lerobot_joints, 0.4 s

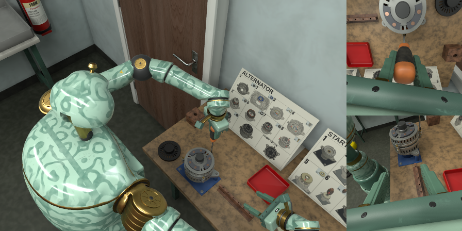R joints 60 74 -80 75 -58 95 -139, 394 -376 223, -2 88 -48, 100 2 -1, 60. L joints 105 -12 -113 61 -94 89 -155, 471 -96 277, 2 1 -100, 27 96 1, 29. Torso joints 462. Base. Camera -71 -521 1283, 38 47 -80, 76 -65 -3
{"right_j1.pos": 59.7, "right_j2.pos": 74.3, "right_j3.pos": -79.8, "right_j4.pos": 75.5, "right_j5.pos": -58.4, "right_j6.pos": 95.0, "right_j7.pos": -138.6, "right_grip.pos": 54, "left_j1.pos": 105.3, "left_j2.pos": -11.9, "left_j3.pos": -112.5, "left_j4.pos": 60.8, "left_j5.pos": -93.9, "left_j6.pos": 89.2, "left_j7.pos": -154.9, "left_grip.pos": 26, "t1.pos": 461.6, "forward.pos": 0.0, "left.pos": 0.0, "turn_left.pos": 0.0}

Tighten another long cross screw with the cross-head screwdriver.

{"right_j1.pos": 59.7, "right_j2.pos": 74.4, "right_j3.pos": -79.8, "right_j4.pos": 75.6, "right_j5.pos": -58.3, "right_j6.pos": 94.9, "right_j7.pos": -138.5, "right_grip.pos": 54, "left_j1.pos": 106.5, "left_j2.pos": -11.2, "left_j3.pos": -111.8, "left_j4.pos": 61.7, "left_j5.pos": -93.6, "left_j6.pos": 89.8, "left_j7.pos": -146.1, "left_grip.pos": 0, "t1.pos": 461.5, "forward.pos": 0.0, "left.pos": 0.0, "turn_left.pos": 0.0}
